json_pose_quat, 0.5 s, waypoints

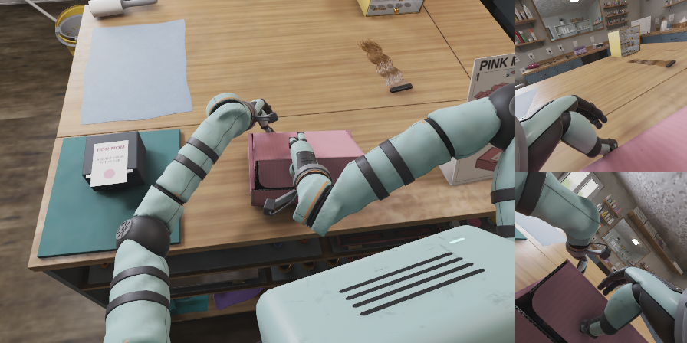R 501 -27 999, 43 -4 -90, 90 -9 43, 53, tips 12 6 104, 17 71 105, 3 72 105. L 669 -8 918, -5 -50 -87, -100 10 0, 29, tips 13 -19 105, 18 -61 106, 4 -60 105. Base. Camera 105 112 1606, 53 -8 -84, -13 -99 1
{"right": {"position": [0.501, -0.027, 0.999], "rotation": [0.163, 0.724, 0.653, 0.151], "gripper": 0.053, "thumb": [0.012, 0.006, 0.104], "index": [0.017, 0.071, 0.105], "middle": [0.003, 0.072, 0.105]}, "left": {"position": [0.669, -0.008, 0.918], "rotation": [0.193, 0.649, -0.715, 0.172], "gripper": 0.029, "thumb": [0.013, -0.019, 0.105], "index": [0.018, -0.061, 0.106], "middle": [0.004, -0.060, 0.105]}, "base": [0.000, 0.000, 0.000]}

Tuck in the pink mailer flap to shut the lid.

{"right": {"position": [0.518, -0.030, 0.988], "rotation": [0.166, 0.724, 0.652, 0.151], "gripper": 0.051, "thumb": [0.013, 0.008, 0.104], "index": [0.017, 0.072, 0.105]}, "left": {"position": [0.669, -0.008, 0.919], "rotation": [0.187, 0.649, -0.717, 0.175], "gripper": 0.033, "thumb": [0.013, -0.014, 0.104], "index": [0.018, -0.060, 0.106]}, "base": [0.001, 0.001, 0.000]}
